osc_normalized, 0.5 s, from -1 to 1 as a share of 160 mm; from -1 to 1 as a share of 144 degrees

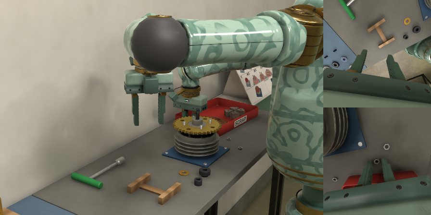R 483 -116 867, 0 0 -100, 100 1 0, 23. L 360 305 1052, 0 1 -100, -71 -70 0, 49. Base. Camera -196 1081 1402, 53 -79 -32, -83 -56 0

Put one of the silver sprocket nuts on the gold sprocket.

[-0.002, -0.004, -0.071, 0.000, -0.002, 0.000, 0.83, 0.000, 0.000, 0.000, 0.000, 0.000, 0.000, 0.10, 0.000, 0.000, 0.000]
